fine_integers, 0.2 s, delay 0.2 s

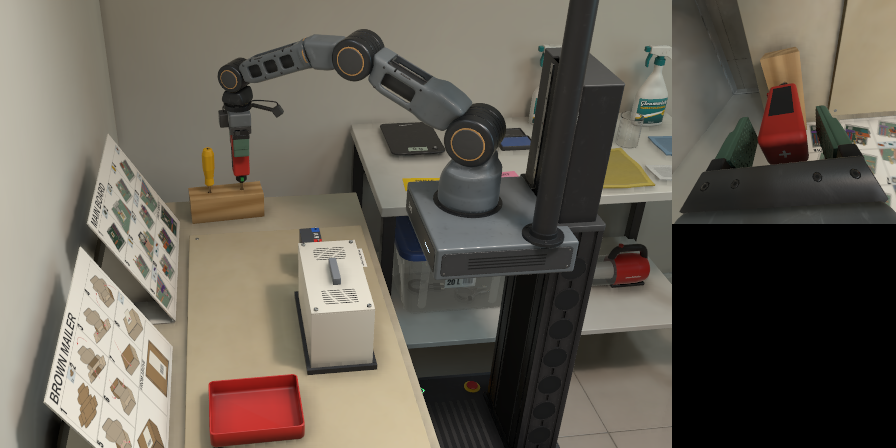R 571 -328 998, 1 0 -100, -9 100 0, 72. Base. Camera 595 1575 1920, -12 -84 -52, -99 13 2
57101,-32794,99848,-1466,31318,52,7200,0,0,0

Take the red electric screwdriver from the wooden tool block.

57065,-32764,98259,-1466,31318,53,2227,3,0,-1
